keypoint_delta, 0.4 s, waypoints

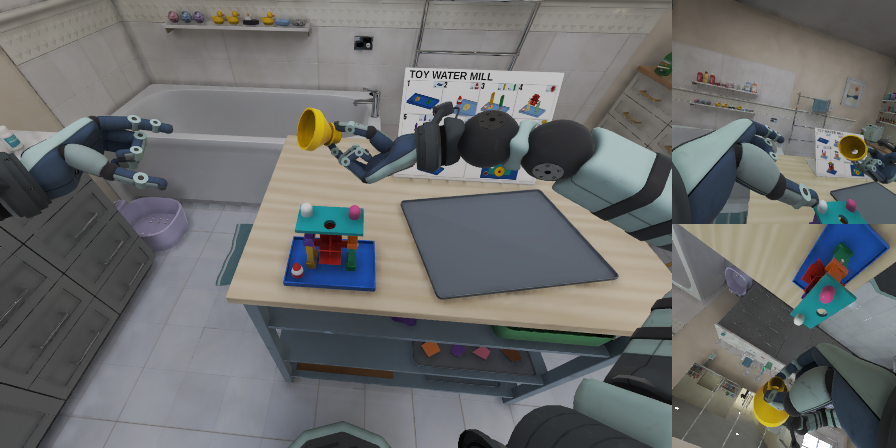R 0 219 366, -88 -36 30, -42 89 -16, 8, tips 13 24 105, 13 51 105, 6 38 53, -9 36 47. L -214 194 288, 89 37 27, 17 27 -95, 50, tips 13 4 105, 12 -82 105, 5 -36 62, -9 -34 55. Base. Head -12 48. Camera 548, 0 74 67, 100 0 0

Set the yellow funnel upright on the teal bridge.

R419489466525476517524457516t501512496i502489496m500500500r500500500 L548465543502493469521478476t500500500i500500500m500500500r500500500 B500500500 E500500
